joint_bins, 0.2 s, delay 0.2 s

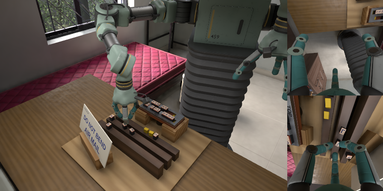R joints 95 51 -111 95 -113 86 -121, 511 -328 118, 0 0 -100, 75 -66 -1, 25, tips 0 -15 147, 18 10 146, -23 13 146. L joints 115 29 -97 102 -103 110 -54, 463 110 344, 0 0 -100, 0 -100 0, 142, tips 0 82 147, 71 -41 147, -71 -41 147. Torso joints 405. Base. Camera 1075 -83 659, -78 -24 -58, -30 95 0

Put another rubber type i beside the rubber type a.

128 128 128 128 128 128 128 46 128 128 128 128 128 128 128 128 128 128 128 128 128 128 128 128 255 128 128 128 128 128 128 128 128 128 128 128 128 128
